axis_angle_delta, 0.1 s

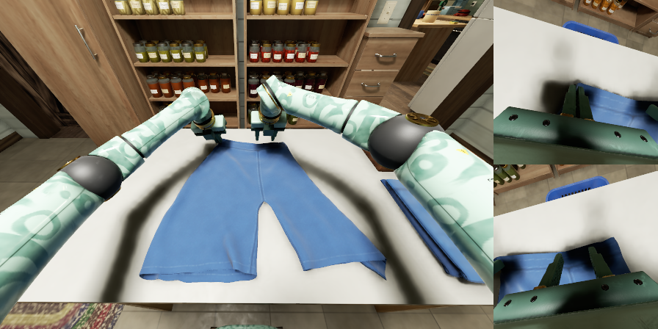R 713 -71 55, 37 0 -93, -1 -100 0, 48. L 729 112 32, 40 -16 -90, -6 -99 15, 3. Base. Head 0 46. Camera 201 0 432, 70 0 -72, 0 -100 0

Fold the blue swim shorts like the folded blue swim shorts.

right position: 0.2 0.6 -1.8; rotation: 0.08 -0.94 0.32 0.2
left position: 0.1 0.1 0.0; rotation: -0.93 0.01 -0.37 4.3; gripper: 0.0
base: 0.0 0.0 0.0
